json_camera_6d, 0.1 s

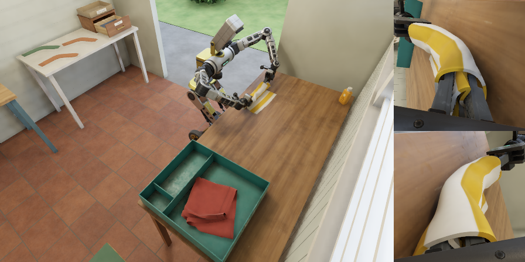R 408 -241 1717, 57 -28 77, 32 -78 -53, 12. L 533 -369 1823, -53 83 -15, 21 30 93, 17. Base. Camera 1180, -5 -67 -74
{"right": {"position": [0.408, -0.241, 1.717], "rotation": [-0.754, -0.552, 0.355, 0.324, -0.784, -0.530], "gripper": 0.012}, "left": {"position": [0.533, -0.369, 1.823], "rotation": [-0.821, -0.463, 0.334, 0.207, 0.304, 0.930], "gripper": 0.017}, "base": [0.000, 0.000, 0.000]}

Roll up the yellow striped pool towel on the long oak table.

{"right": {"position": [0.408, -0.241, 1.717], "rotation": [-0.755, -0.550, 0.356, 0.326, -0.787, -0.524], "gripper": 0.007}, "left": {"position": [0.540, -0.378, 1.828], "rotation": [-0.816, -0.452, 0.359, 0.229, 0.317, 0.920], "gripper": 0.017}, "base": [0.000, 0.000, 0.000]}
